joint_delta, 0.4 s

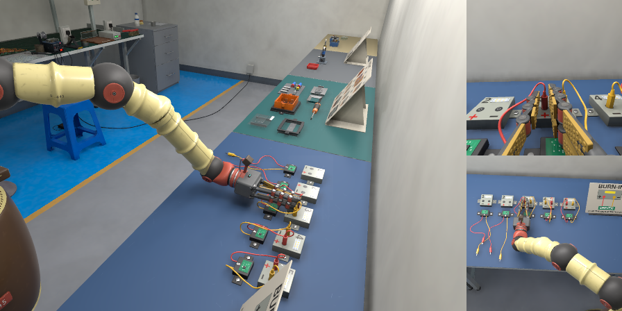R joints -53 66 22 56 -119 64 -32, 735 574 50, 99 1 -11, 2 -100 2, 17. Torso joints 203. Base. Camera 843 -212 639, -32 80 -50, 92 39 5

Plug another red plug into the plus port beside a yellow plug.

R497478506519510488507504 B500500500
